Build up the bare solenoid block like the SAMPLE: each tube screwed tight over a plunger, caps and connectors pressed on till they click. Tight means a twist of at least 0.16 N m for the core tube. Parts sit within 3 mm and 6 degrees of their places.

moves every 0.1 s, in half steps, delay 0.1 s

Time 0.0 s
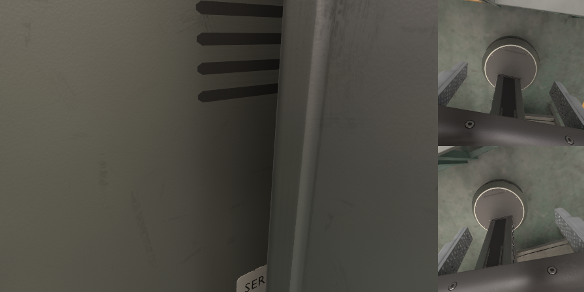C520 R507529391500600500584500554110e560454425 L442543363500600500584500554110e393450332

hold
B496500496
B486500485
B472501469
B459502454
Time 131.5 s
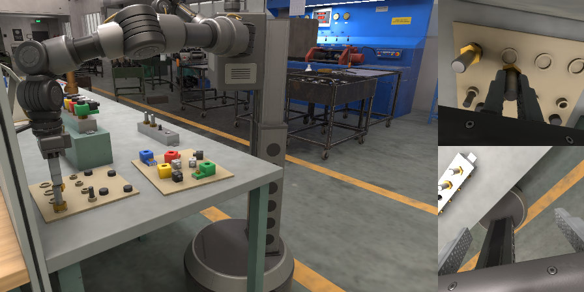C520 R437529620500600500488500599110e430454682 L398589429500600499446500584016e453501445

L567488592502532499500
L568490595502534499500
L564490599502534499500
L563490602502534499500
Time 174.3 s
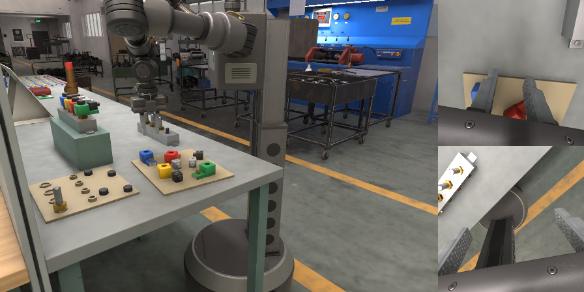C520 R438529620500600500488500599110e430454682 L439584510500600500589500546033e442488458

L465498387500442500500
L464496389498440501500
L463498392498440501500
L463498392498438501500
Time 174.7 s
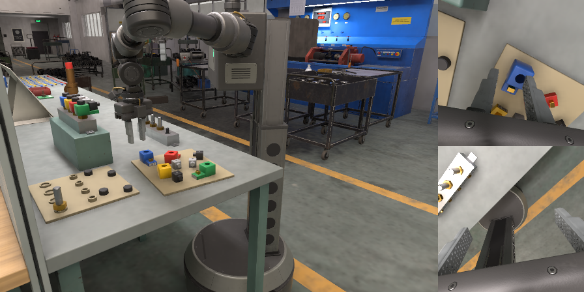C520 R438529620500600500488500599110e430454682 L432584488500600500563500577033e458489442

L462498390498440501500e549506467
L462498390498440501500e542502475
L460498391500440500500e533502480
L460498391500440500500
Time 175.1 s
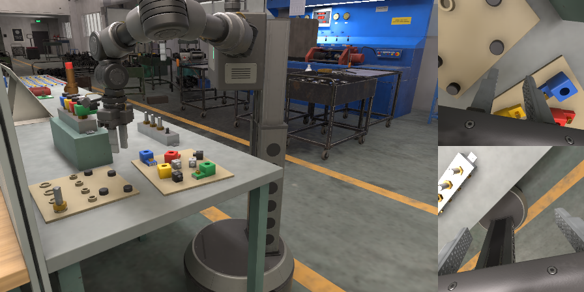C520 R438529620500600500488500599110e430454682 L425584466500600500527500596033e469491434

L459496392498440501500
L459498393498444501500
L457498392498446501500
L459498392498448501500
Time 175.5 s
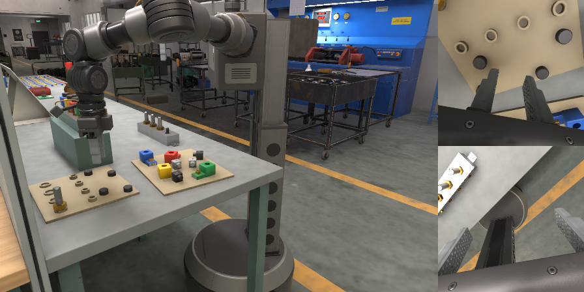C520 R438529620500600500488500599110e430454682 L415583442500600501483499598033e471493433

L457498392498450501500e468506517
L457498399498456501500e455504527
L459500404498460501500
L466500421498464501500
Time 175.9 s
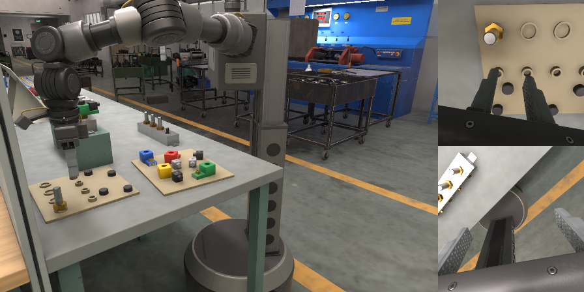C520 R438529620500600500488500599110e431454682 L408583422500600501452499588033e464495437

L476498445498466501500
L485500469498476501500
L493500488498488501500
hold
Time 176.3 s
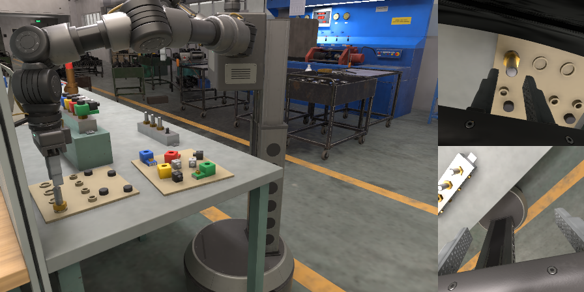C520 R438529620500600500488500599110e431454682 L404583414500600500438500578033e457497442

hold
hold
L498510501
L498526501
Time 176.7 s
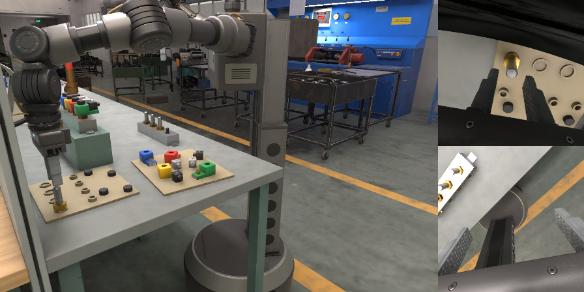C520 R438529620500600500488500599110e431454682 L404583414500600500438500578033e457497442

L499546503
L499558503
L500550500
L500534500
